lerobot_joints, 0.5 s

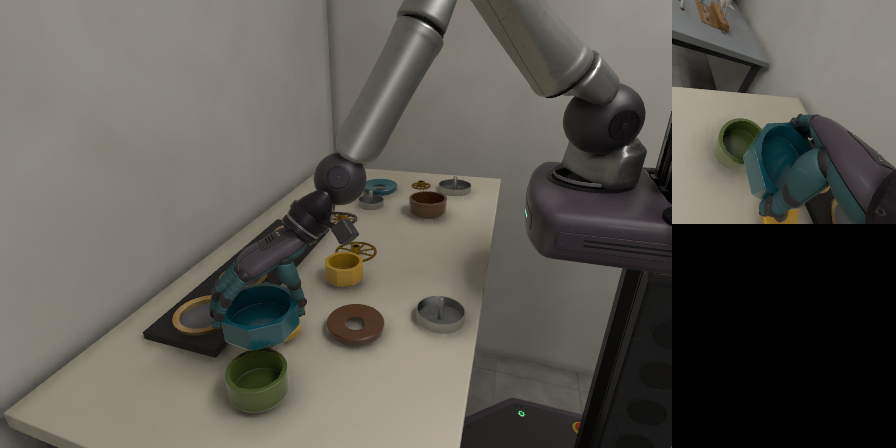R joints -26 47 15 99 21 -10 -33, 513 386 91, 10 9 -99, 73 67 13, 96, tips 15 -11 122, 22 114 119, 4 111 124, -12 112 119, -28 104 103. Torso joints 728. Base. Camera 191 835 490, 36 -83 -42, -93 -38 -5
{"j1.pos": -26.5, "j2.pos": 46.8, "j3.pos": 15.0, "j4.pos": 98.9, "j5.pos": 21.5, "j6.pos": -10.1, "j7.pos": -32.9, "grip.pos": 100, "thumb_x.pos": 15.1, "thumb_y.pos": -11.4, "thumb_z.pos": 122.1, "index_x.pos": 21.5, "index_y.pos": 114.5, "index_z.pos": 118.9, "middle_x.pos": 4.3, "middle_y.pos": 110.7, "middle_z.pos": 124.3, "ring_x.pos": -12.0, "ring_y.pos": 111.9, "ring_z.pos": 119.2, "little_x.pos": -28.1, "little_y.pos": 103.6, "little_z.pos": 102.6, "t1.pos": 727.9, "forward.pos": 0.0, "left.pos": 0.0, "turn_left.pos": 0.0}

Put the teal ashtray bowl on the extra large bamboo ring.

{"j1.pos": -31.0, "j2.pos": 55.8, "j3.pos": -1.8, "j4.pos": 80.0, "j5.pos": 30.8, "j6.pos": -1.3, "j7.pos": -28.3, "grip.pos": 98, "thumb_x.pos": 11.1, "thumb_y.pos": 4.6, "thumb_z.pos": 124.1, "index_x.pos": 21.5, "index_y.pos": 92.5, "index_z.pos": 124.9, "middle_x.pos": 5.1, "middle_y.pos": 92.7, "middle_z.pos": 126.3, "ring_x.pos": -12.0, "ring_y.pos": 100.9, "ring_z.pos": 122.2, "little_x.pos": -28.1, "little_y.pos": 103.6, "little_z.pos": 102.6, "t1.pos": 727.9, "forward.pos": 0.0, "left.pos": -0.1, "turn_left.pos": 0.0}
